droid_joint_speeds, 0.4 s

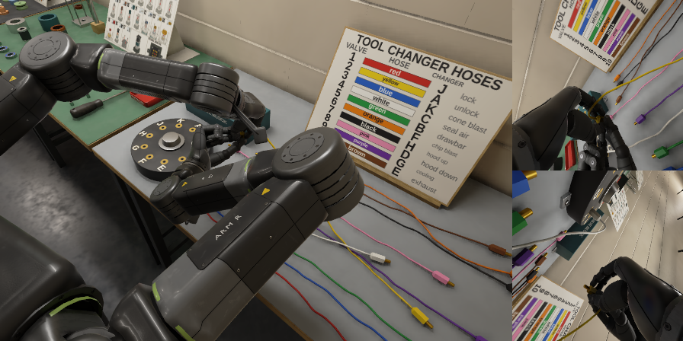R joints 113 21 -128 127 -3 -93 35, 527 -78 151, 88 -47 0, 47 88 0, 11, tips 14 31 125, 24 57 126, 6 57 125, -10 43 56, -22 42 50. L joints 111 -3 -92 78 65 -90 59, 534 -88 164, 9 33 -94, -97 26 0, 9, tips 14 -34 124, 24 -57 126, 6 -59 125, -9 -40 59, -21 -41 53. Torso joints 239. Base. Camera 53 -390 645, 60 33 -73, 49 -87 0

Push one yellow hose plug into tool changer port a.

[0.00, 0.00, 0.00, 0.00, 0.00, 0.00, 0.00, 0.85, -0.001, -0.037, 0.009, 0.000, 0.018, 0.005, 0.001, 0.016, 0.006, 0.000, 0.000, 0.000, 0.000, 0.000, 0.000, 0.00, 0.00, 0.00, 0.00, 0.00, 0.00, 0.00, 1.00, 0.000, -0.006, -0.004, 0.000, 0.005, -0.001, -0.001, 0.003, -0.002, -0.002, -0.003, -0.006, 0.000, -0.001, -0.003, 0.000, 0.000, 0.000, 0.000]
